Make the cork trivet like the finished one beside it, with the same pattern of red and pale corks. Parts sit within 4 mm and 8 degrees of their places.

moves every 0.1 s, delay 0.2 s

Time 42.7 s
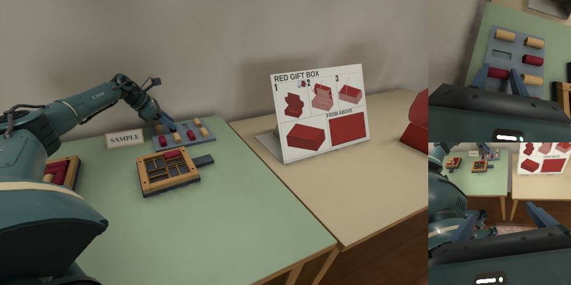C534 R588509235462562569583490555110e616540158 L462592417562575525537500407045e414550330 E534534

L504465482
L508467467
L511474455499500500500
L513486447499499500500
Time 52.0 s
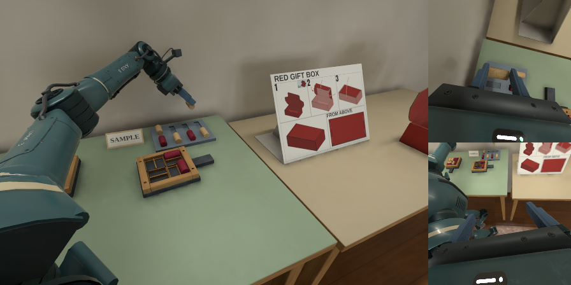C534 R588509235462562569583490555110e616540158 L480572424561575524537500407045e430543338 E534534

hold
hold
B493504500
B481512500
B468521499
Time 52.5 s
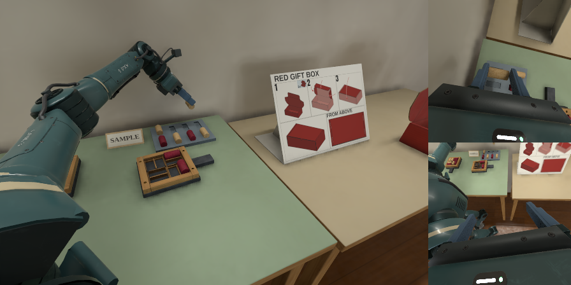C534 R588510235462562569583490555110e615540158 L480572423561575524537500407045e430543338 E534534

B459528499
B453531499
B453531500
B457528499
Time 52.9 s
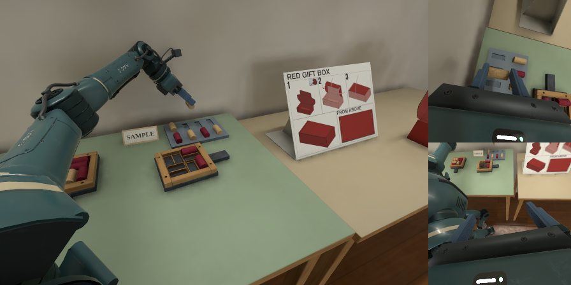C534 R588509235462562569583490555110e619540159 L480572424561575524537500407045e433543339 E534534

B466522499
B478514499
hold
hold
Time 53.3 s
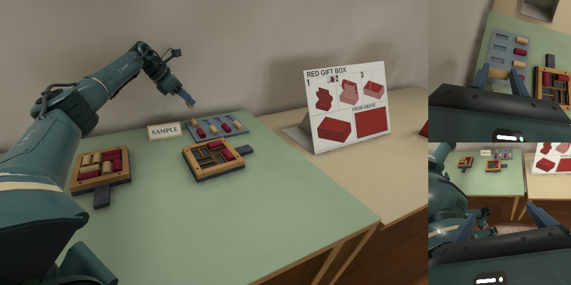C534 R588509235462562569583490555110e618540159 L480572424562575524537500407045e432543339 E534534

hold
hold
hold
hold
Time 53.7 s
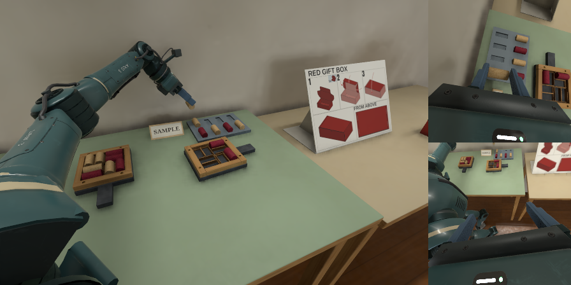C534 R588509235462562569583490555110e616540158 L480572424561575524537500407045e430543338 E534534

hold
hold
L501500497500498500500
L502500493500495500500
L504501487500490500500
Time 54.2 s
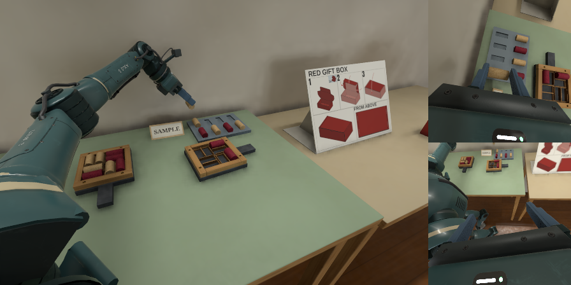C534 R588509235462562569583490555110e616540158 L480572424561575524537500407045e430543338 E534534

L506502480500486500500
L508502475500482500500
L509502472500481500500
L510502471500480499500
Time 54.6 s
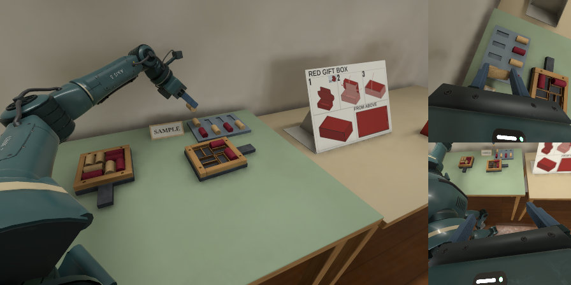C534 R588509235462562569583490555110e616540158 L482572417556576534552500414045e420545334 E534534

L510503471499480499500
L509502472499480499500
L509502472499480500500
L509502472499480500500
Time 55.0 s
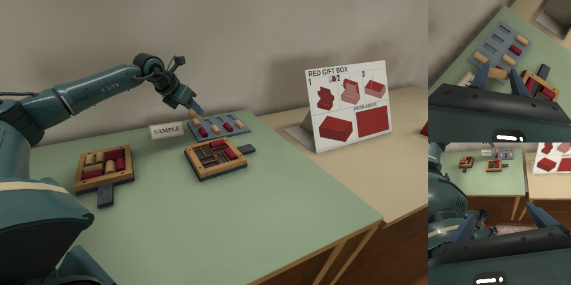C534 R588509235462562569583490555110e616540158 L485573406544575549574500433045e409544327 E534534

L508503472499479500500
L508504472500479499500
L509504472500480499500
L509504472499480500500
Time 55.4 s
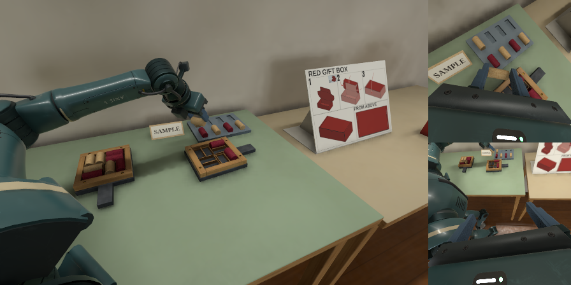C534 R588509235462562569583490555110e616540158 L489575393526575560592500460045e408544326 E534534

L508504472499480500500
L508505472499479500500
L508505472499479500500
L508505472499479500500e528500516
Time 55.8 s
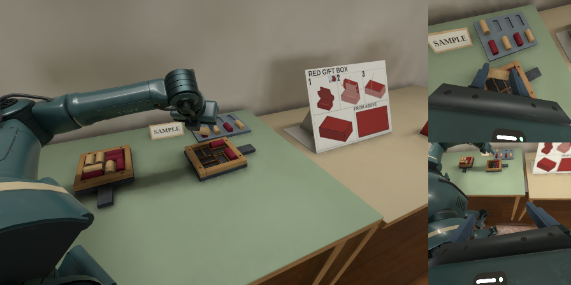C534 R588509235462562569583490555110e616540158 L492576382511575565599500484045e413545330 E534534

L508506472500480500500e530500515
L508507472500480500500e532501514
Re500500500 L508508472499480500500e534500513
L507508475499482500500e530495511
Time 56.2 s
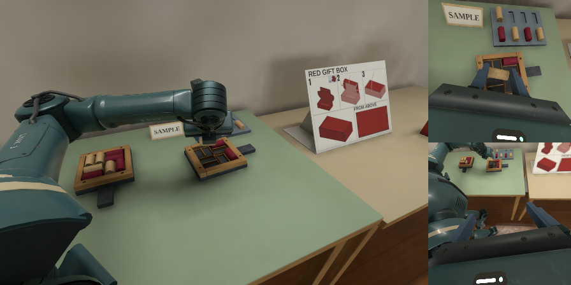C534 R588510235462562569583490555110e616540158 L496578371492575565599500513045e424545336 E534534

L506507480499485500500e526494508
L504505486499489500500e519493506
L502504491500493500500e513491502
L501503495500496500500e507490501
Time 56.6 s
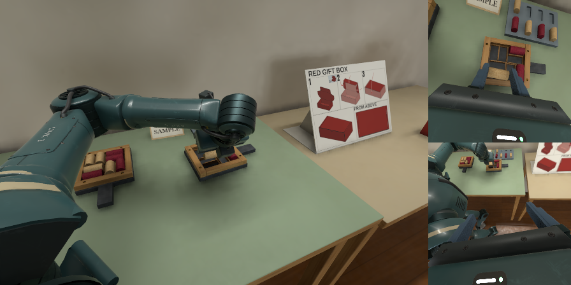C534 R588509235462562569583490555110e616540158 L498581361476576561593500536045e437544340 E534534

Le504492500
hold
hold
hold
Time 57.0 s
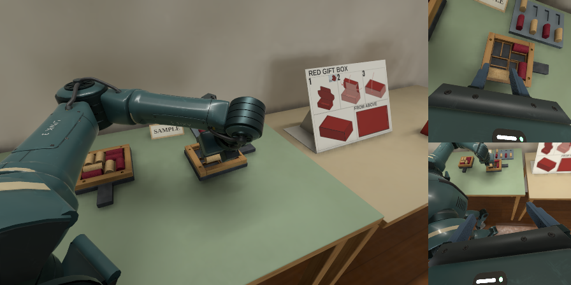C534 R588509235462562569583490555110e616539158 L499581359473576559591500541045e440540341 E534534

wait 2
L499502504
L497504507e495497499
L497509507e495494499
L498513506499500500500e498492499
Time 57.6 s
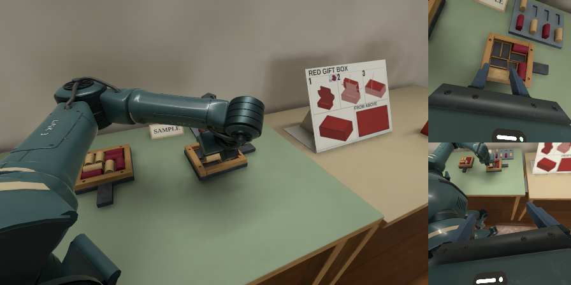C534 R588509235462562569583490555110e615539158 L499582360473576559591500541045e440540341 E534534

L499515503e499496500
Re500500499 L499512501e501497500
L500509499
L500505499
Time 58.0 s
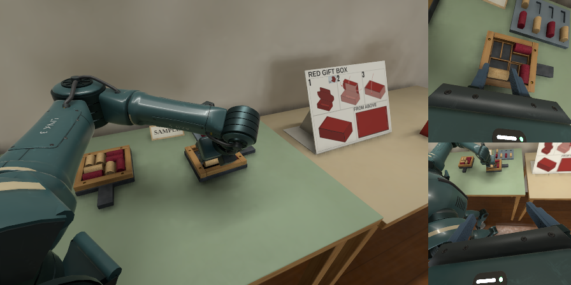C534 R588510235462562569583490555110e616541159 L498589362473577558591500541045e439539341 E534534

hold
hold
hold
L500500500500499500510
L500500500500499500505
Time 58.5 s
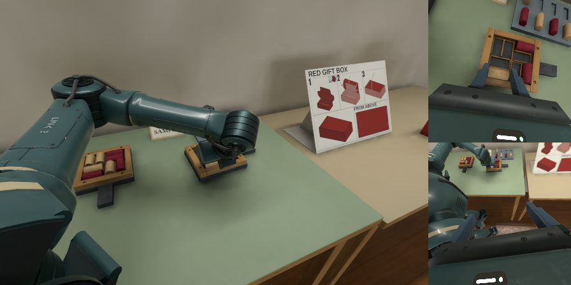C534 R588509235462562569583490555110e616540158 L498590362473577558591500541045e439538341 E534534

L500500500500500500500
hold
L500497501
L500491501e500491499
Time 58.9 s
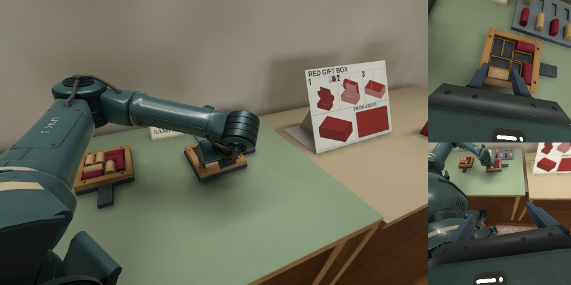C534 R588509235462562569583490555110e616540158 L498590362473577558591500542050e439538341 E534534

L501484503500504500508e495488498
L502479506501510500500e489489496
L503479512501514500500e484491495
L503483516501517500500
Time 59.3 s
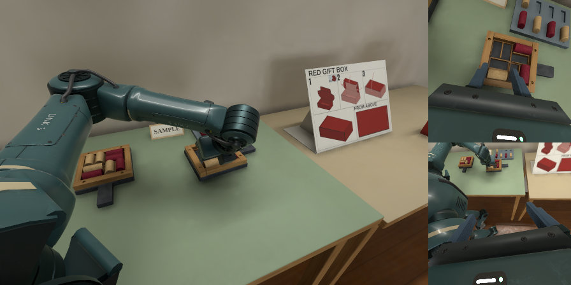C534 R588509235462562569583490555110e616540158 L498586362474577559592500540053e438535340 E534534

L504486519501518500500
L504490521502519500500
L505492522502519500500
L505495523501519500500
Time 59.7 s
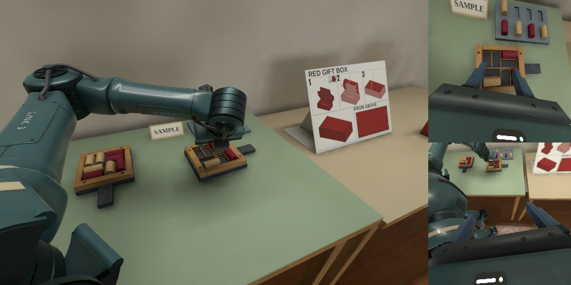C534 R588510235462562569583490555110e616540158 L500578369491576565599500515058e429533337 E534534

L506497523501519500500
L505499523501519500500
L505500523501519500500
L505501523501519500500
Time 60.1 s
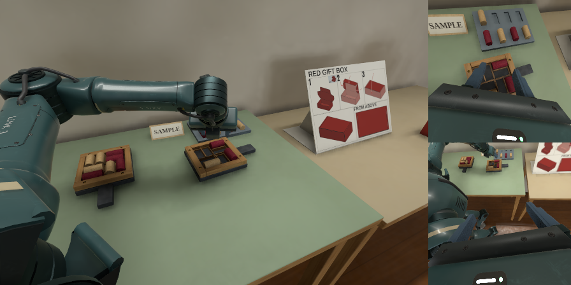C534 R588510235462562569583490555110e616540158 L501577378506575566600500491058e423534335 E534534

L505501522501519500500
L505502522501519499500
L505502522501519499500
L505503522501519499500
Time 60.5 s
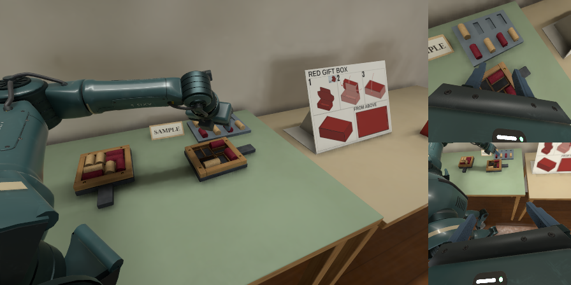C534 R588510235462562569583490555110e616540158 L504577388526574562592500461058e417537332 E534534

L505503522501519500500
L505503522501519500500e504498502
L505504522501519499500
L504505522501519499500
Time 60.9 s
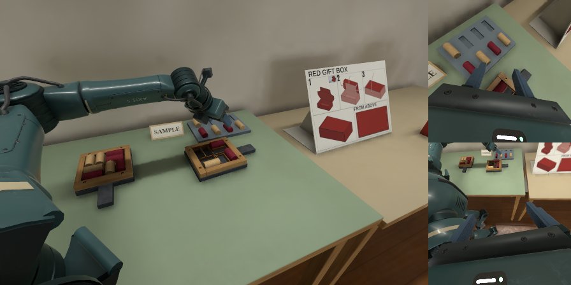C534 R588510235462562569583490555110e616540158 L505578397541573554580499440058e417538332 E534534

L504507522501519500500
L505507521501519499500
L504507519501518499500
L503507516501516499500
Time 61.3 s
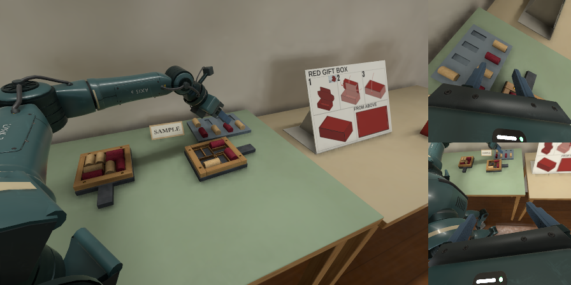C534 R588509235462562569583490555110e616540158 L507580406555572542561499421058e421538334 E534534

L503506513501512499500
L503506509501508500500
L502504505501505500500
L501503502
